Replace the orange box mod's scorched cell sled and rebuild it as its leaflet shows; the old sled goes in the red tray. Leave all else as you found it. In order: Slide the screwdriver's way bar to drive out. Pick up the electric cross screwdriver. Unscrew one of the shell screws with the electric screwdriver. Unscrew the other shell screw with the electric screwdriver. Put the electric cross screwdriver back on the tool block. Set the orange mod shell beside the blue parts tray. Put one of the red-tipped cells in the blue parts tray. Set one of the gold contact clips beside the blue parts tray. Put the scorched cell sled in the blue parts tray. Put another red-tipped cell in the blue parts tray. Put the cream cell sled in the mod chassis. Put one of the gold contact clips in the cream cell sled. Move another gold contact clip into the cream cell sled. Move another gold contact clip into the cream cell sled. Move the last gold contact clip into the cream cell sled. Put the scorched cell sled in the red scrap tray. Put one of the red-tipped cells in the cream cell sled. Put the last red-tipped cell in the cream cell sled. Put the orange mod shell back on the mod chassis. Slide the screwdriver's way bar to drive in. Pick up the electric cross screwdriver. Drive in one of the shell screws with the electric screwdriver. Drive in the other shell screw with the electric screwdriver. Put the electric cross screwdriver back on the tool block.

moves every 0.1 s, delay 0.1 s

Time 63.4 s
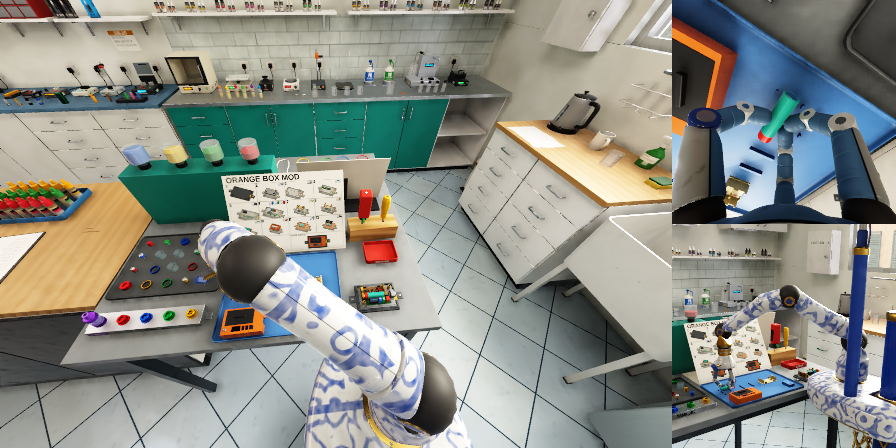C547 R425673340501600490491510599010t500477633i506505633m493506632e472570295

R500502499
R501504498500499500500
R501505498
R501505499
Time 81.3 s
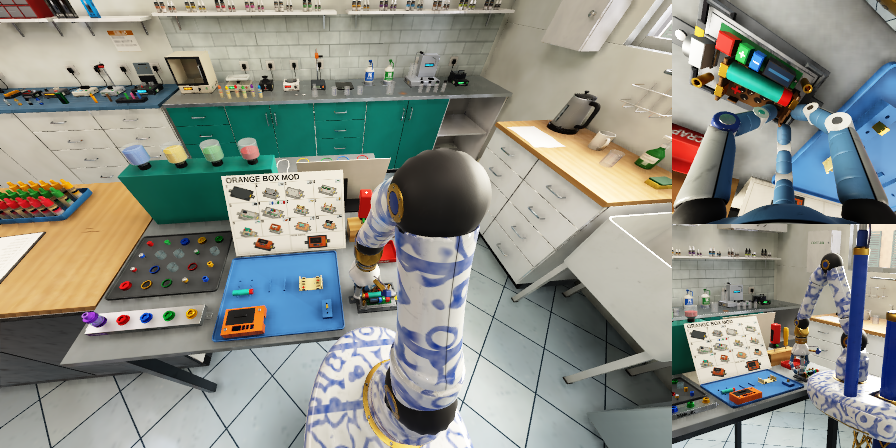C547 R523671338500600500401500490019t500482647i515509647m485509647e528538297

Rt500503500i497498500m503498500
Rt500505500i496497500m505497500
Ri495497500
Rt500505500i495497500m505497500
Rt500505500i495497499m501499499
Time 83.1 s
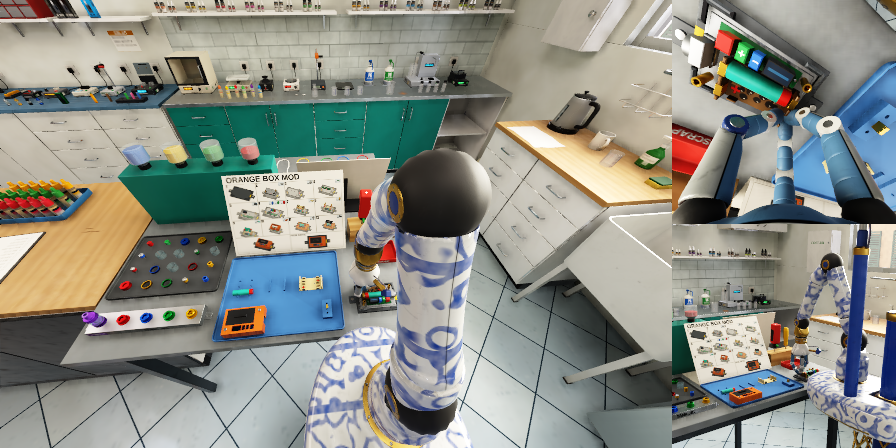C547 R523670338500600500401500490000t500491646i506505645m494505645e528538296

R500490500
R500487500
R500482500i486487489m513488490
R499478499
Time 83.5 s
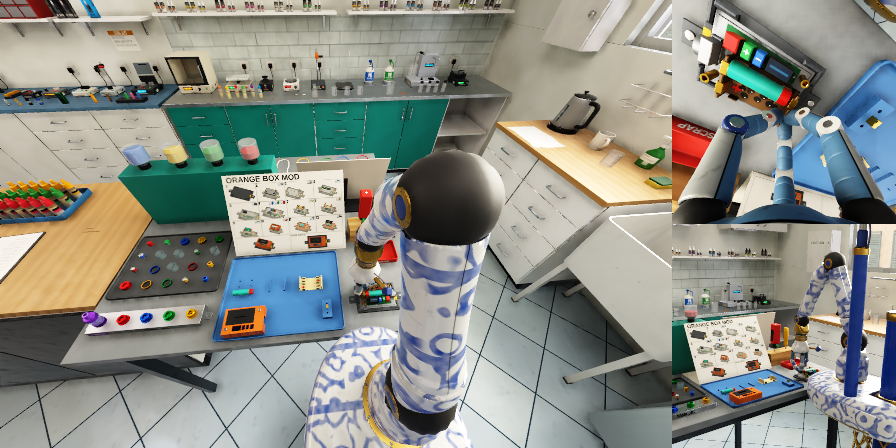C547 R523666338500600500401500490000t500491646i506505645m494505645e530536291

R490479497
R478484496
R465492493
R456498490i487487489m513488490
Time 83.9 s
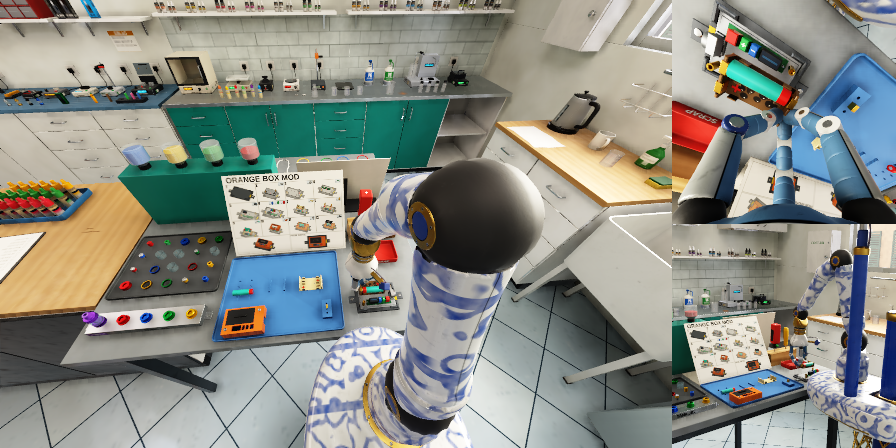C547 R517658336500600500401500490000t500491646i506504645m494504645e529534284

R452500490
R451501490
R451501489m512487490
R451500489500501501500
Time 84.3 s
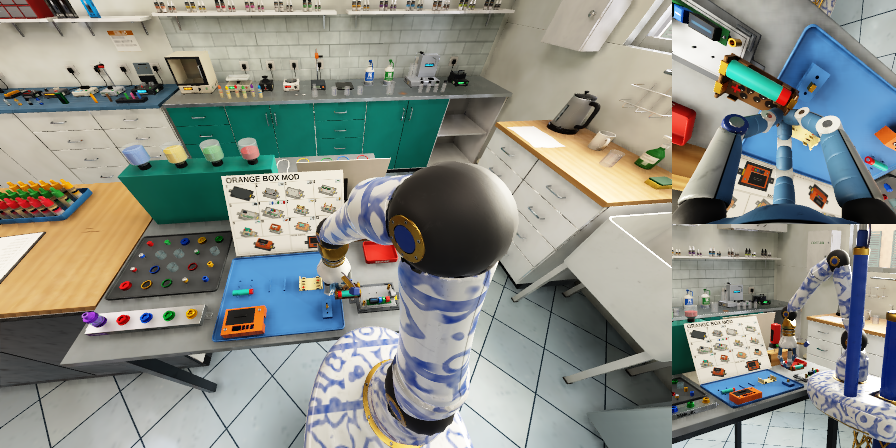C547 R496658332501600500401501490000t500491646i506504645m494504645e523535286

R452500489t500517490i488487490
R452501489e477507504
R454503490t500515492i483490488m517490488e475508504
R458507491
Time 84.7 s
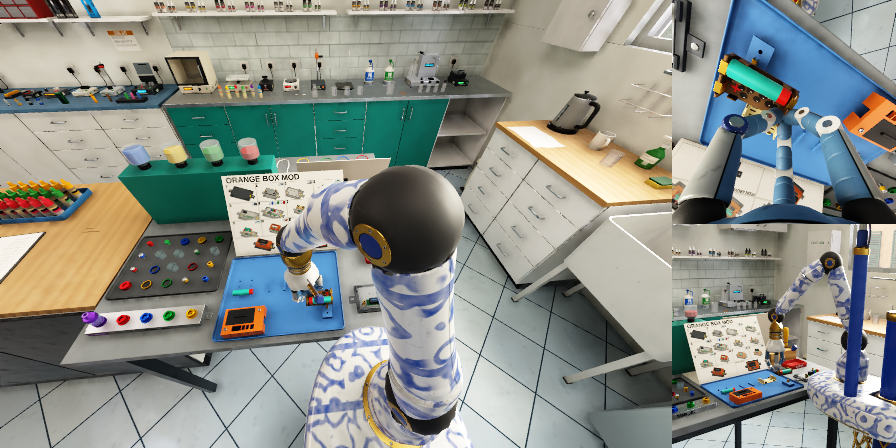C547 R477658328501600500400501491000t500490646i506504645m494504645e516537287

R472515494
R486522497t500515491
R496521499
R499515500
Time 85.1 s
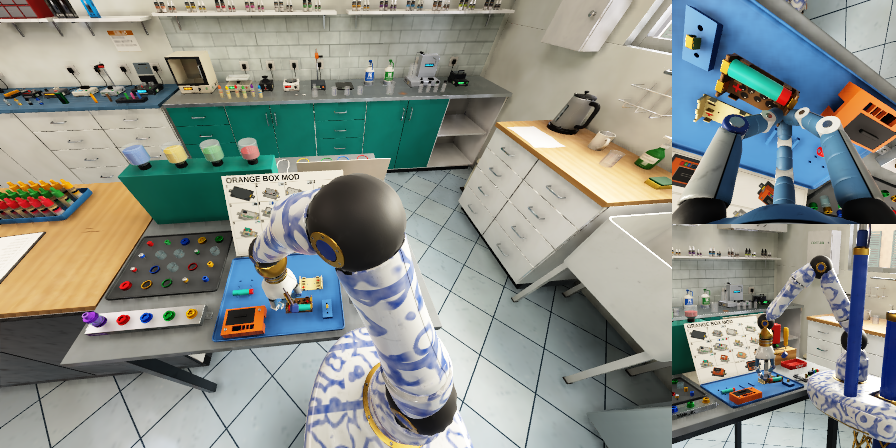C547 R464665325501600500400501491000t500491646i505504645m494504645e506541291

R501507500
R501502500
hold
hold
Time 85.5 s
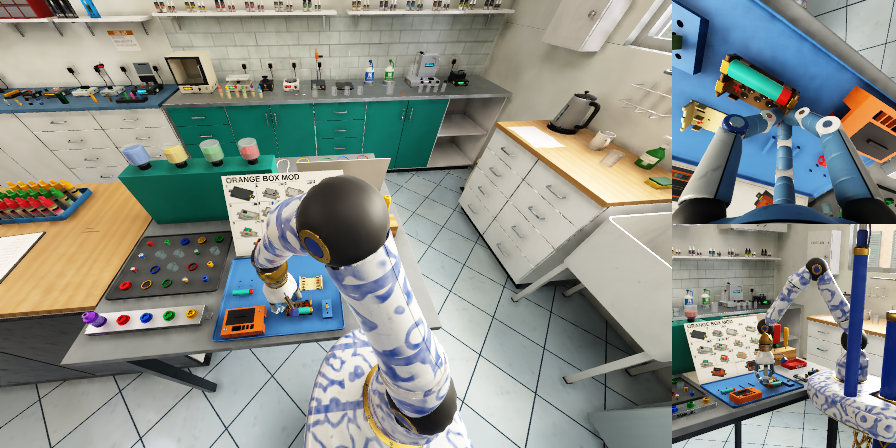C547 R464669325500600500400500491000t500491646i505504645m494504645e504543293

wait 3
R500501500499501499500
R500503500499501497500
R500504501499500496500
R500505501500500495500
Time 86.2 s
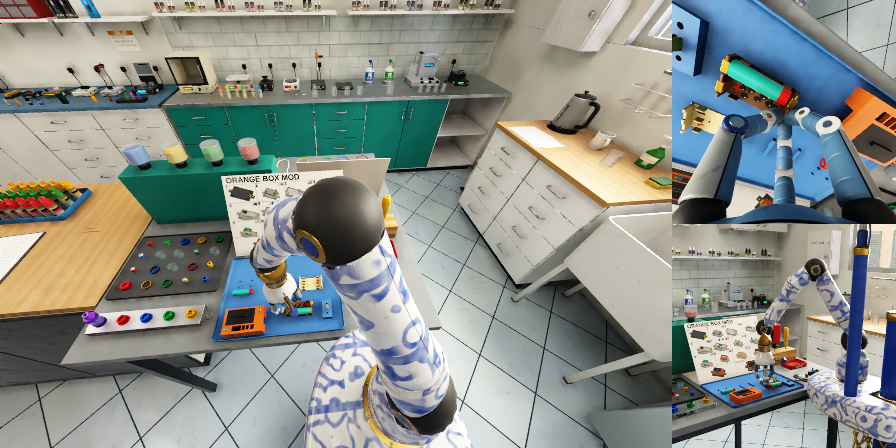C547 R464670325503600499400503491000t500491646i505504645m494504645e503544293

R500505501500500495500
R500504501499500496500
R500505500499500497500
R500505500500500498500
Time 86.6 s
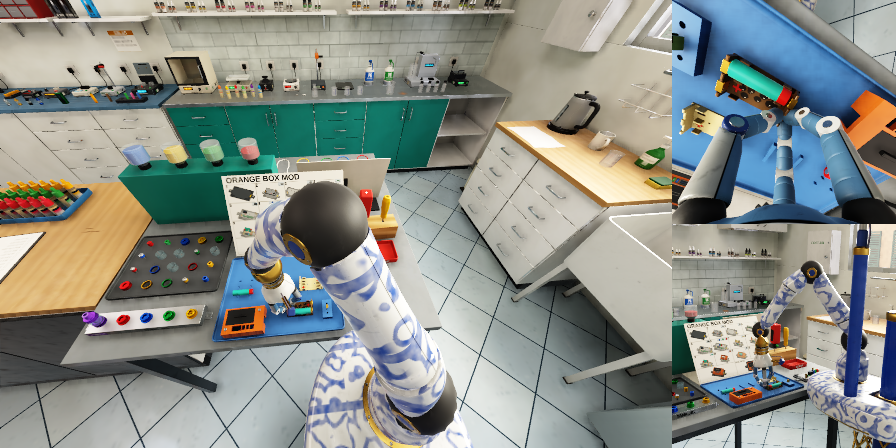C547 R464672325510599498401510491000t500491646i505504645m494504645e498547294

R500505500
R500505500
R500499500
hold
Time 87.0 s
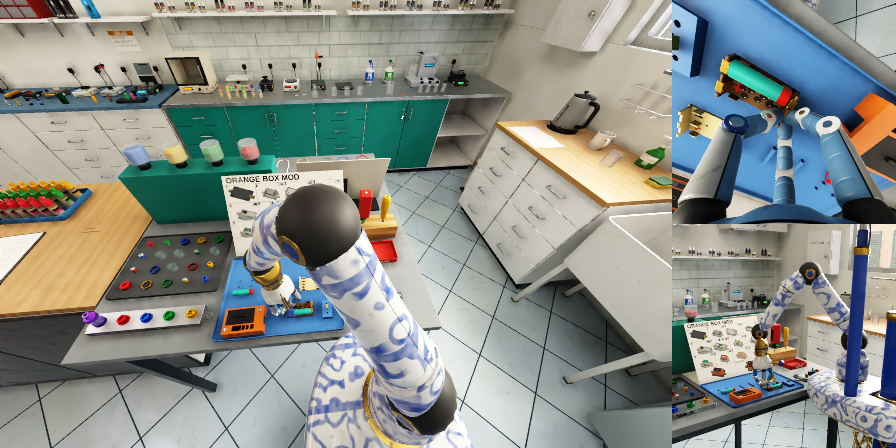C547 R464673325511599498401511491000t500491646i505505645m495505645e497547295

hold
hold
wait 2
Rt500514492i484489488m516489488
R501499500t500507495i492494493m508494493
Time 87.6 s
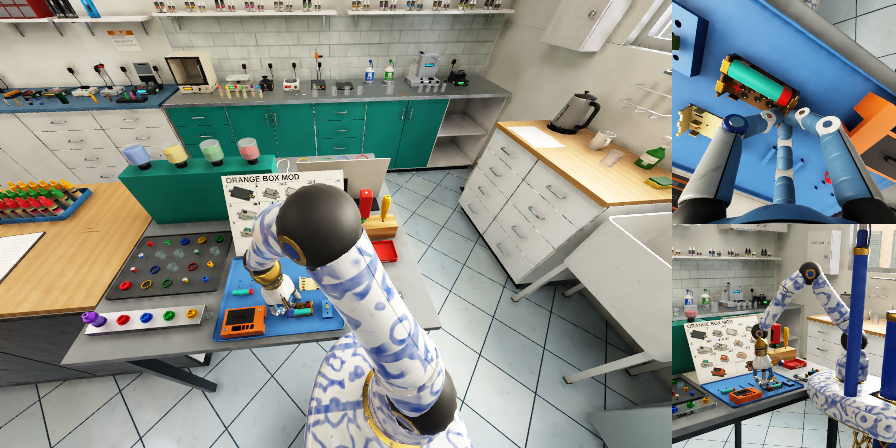C547 R464673325511599498401511491000t500491646i505505645m495505645e497547295

R501498500t500493499i507502499m493502499
R500498500t500483501i517509502m483509502
Rt500482502i518509503m482509503
R500499500t500487501
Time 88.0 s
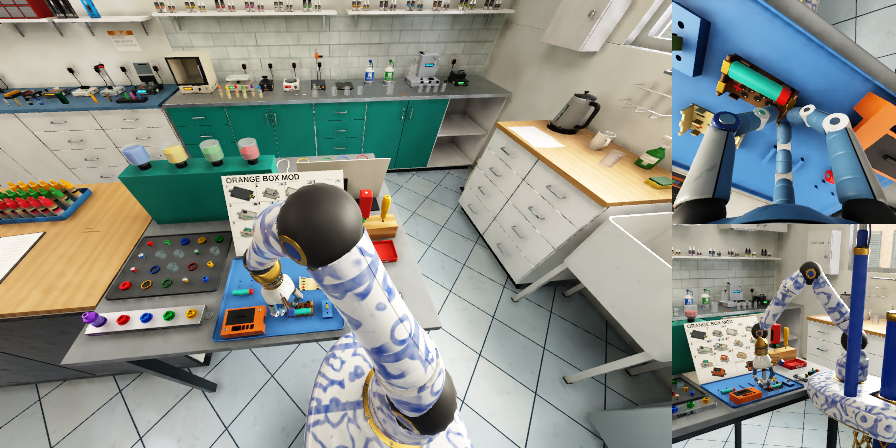C547 R464673325511599498401511491020t500480646i514509645m486509645e498547295

R500498500t500496500
R500496500m498501500
R500488500
R501480500500501500500
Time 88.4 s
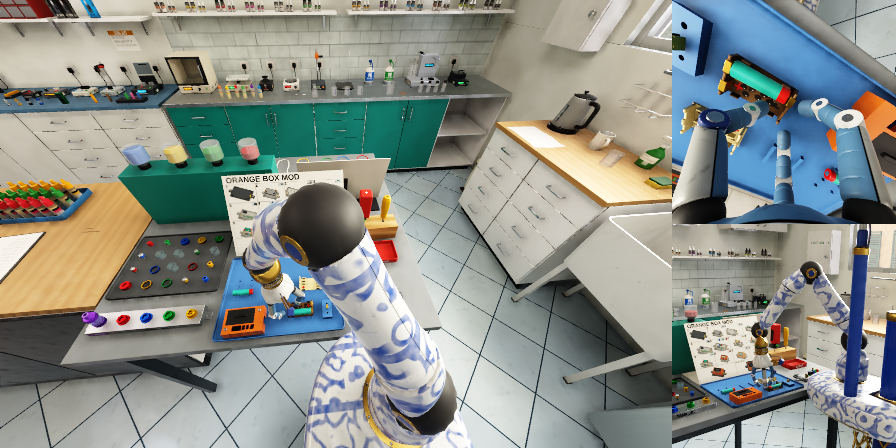C547 R464670325511599498401511491039t500472647i524513647m476513647e499546293

R503481499501509502500
R505486499503517503500
R507491498504526504500
R508495497505532505500
